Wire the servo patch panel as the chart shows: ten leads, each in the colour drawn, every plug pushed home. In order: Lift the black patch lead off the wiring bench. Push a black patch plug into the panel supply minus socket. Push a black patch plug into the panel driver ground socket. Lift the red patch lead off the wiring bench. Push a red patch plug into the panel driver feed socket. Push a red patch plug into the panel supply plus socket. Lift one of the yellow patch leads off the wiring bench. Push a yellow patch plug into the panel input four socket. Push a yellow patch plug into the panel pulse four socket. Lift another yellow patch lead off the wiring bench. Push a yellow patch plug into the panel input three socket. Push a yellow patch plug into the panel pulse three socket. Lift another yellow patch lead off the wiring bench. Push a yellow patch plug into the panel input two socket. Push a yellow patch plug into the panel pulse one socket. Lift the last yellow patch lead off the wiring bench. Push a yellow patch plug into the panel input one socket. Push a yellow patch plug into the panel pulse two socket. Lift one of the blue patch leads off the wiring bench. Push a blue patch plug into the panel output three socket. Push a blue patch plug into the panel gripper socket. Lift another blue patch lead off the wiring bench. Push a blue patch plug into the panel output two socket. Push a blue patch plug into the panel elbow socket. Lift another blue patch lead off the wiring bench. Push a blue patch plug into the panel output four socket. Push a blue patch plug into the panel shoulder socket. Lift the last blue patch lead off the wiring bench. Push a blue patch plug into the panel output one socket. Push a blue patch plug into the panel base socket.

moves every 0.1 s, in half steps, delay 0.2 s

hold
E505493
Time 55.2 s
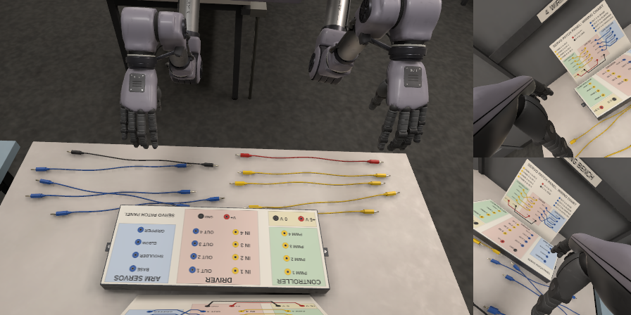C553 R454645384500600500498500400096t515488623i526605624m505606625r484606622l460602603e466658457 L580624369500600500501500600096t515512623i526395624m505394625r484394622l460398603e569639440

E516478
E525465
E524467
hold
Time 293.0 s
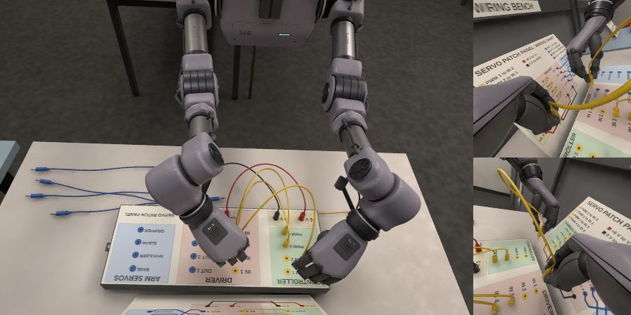C553 R504668318518597513570497428000t515537625i521557627m505548622r489548622l472549609e481636405 L539669309468595505564517575002t515461624i522440625m505446625r489449622l471447610e571634403

R500558520 L500560522
R500536516 L500536514
R500520508 L500518506
R500510502 L500510504
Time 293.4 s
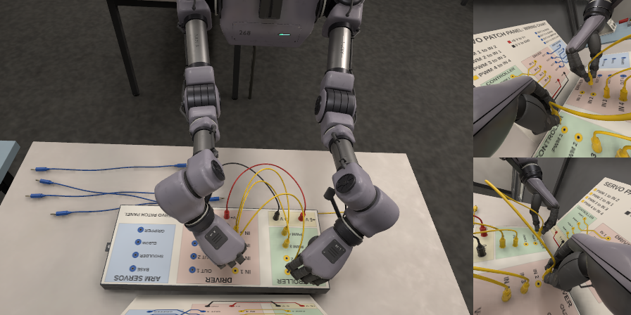C553 R504684323517598514570497429000t515537625i521557627m505548622r489548622l472549609e481650410 L539685314468595506564517575002t515461624i522440625m505446625r489449622l471447610e571650408

R500506502
L498502500
Lt504480491i499517493m500507496
R500498498
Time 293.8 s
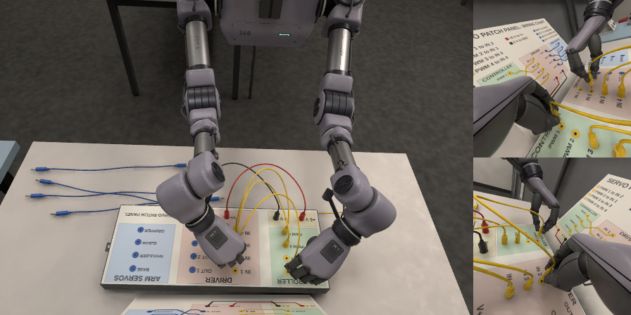C553 R504686324517598514570497429000t515537625i521557627m505548622r489548622l472549609e482654411 L539687315468595506564517575002t515461624i522440625m505446625r489449622l471447610e571653409

hold
hold
hold
hold
L502500502
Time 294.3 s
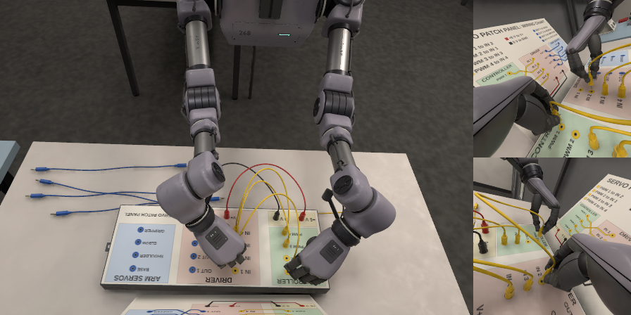C553 R504686323517598513570497429000t515537625i521557627m505548622r489548622l472549609e482653411 L539687315468595506564517575002t515461624i522440625m505446625r489449622l471447610e570652409

hold
hold
hold
R500502498 L500502498500500498500
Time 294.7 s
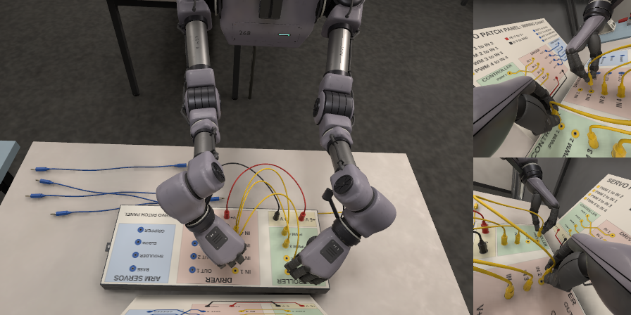C553 R504686323517598513570497429000t515537625i521557627m505548622r489548622l472549609e482653411 L539687315468595506564517575002t515461624i522440625m505446625r489449622l471447610e571653409

R502506498502500500500 L500504498500500496500
R502508500 L498506500
R500508500 L498508500
R500508500 L500510500
